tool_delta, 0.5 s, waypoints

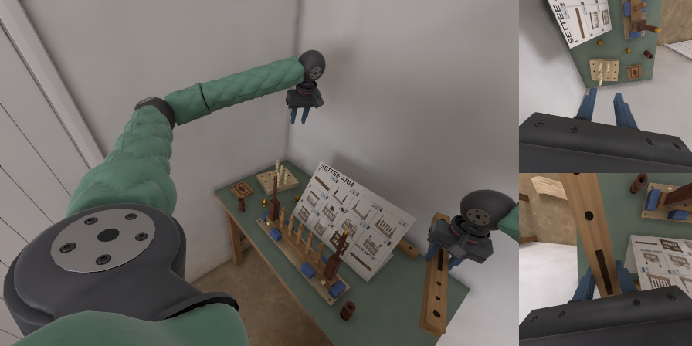R 495 562 319, 0 100 0, -81 0 59, 36. L 147 350 777, -5 96 26, -99 0 -17, 32. Base. Camera 834, 0 62 79, 100 1 0

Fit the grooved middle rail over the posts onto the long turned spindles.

R494558400500500453464 L500500500 B500500500
